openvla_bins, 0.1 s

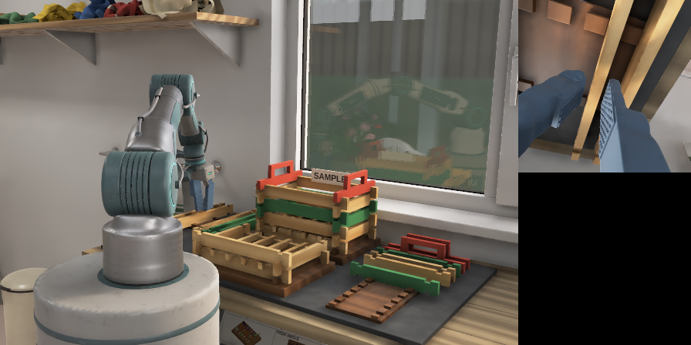R -191 112 1859, 8 94 32, -79 -13 60, 20. Base. Camera 526, 1 -98 -18

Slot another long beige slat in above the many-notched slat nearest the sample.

128 136 129 128 128 128 57 128 128 128
